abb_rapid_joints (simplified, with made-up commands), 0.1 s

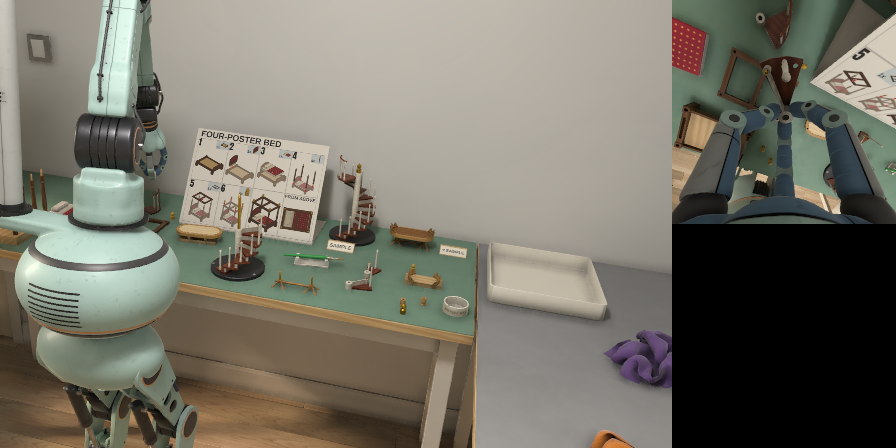R joints -20 20 129 -14 11 123, 404 148 174, 24 8 -97, 0 -100 -8, 11, tips 0 -12 146, 13 8 147, -11 7 146. Torso joints 302. Base. Camera -1159 -765 795, 90 20 -39, 26 -96 8
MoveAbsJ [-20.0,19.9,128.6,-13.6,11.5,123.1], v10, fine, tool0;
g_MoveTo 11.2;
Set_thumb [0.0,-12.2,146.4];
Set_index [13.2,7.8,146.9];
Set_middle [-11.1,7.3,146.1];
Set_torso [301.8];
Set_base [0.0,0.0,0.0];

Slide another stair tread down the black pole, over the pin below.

MoveAbsJ [-14.3,14.6,134.2,-6.5,11.1,120.9], v300, fine, tool0;
g_MoveTo 0.3;
Set_thumb [0.0,0.8,140.2];
Set_index [-4.2,-3.1,136.4];
Set_middle [4.5,-0.3,137.1];
Set_base [0.0,0.1,0.0];
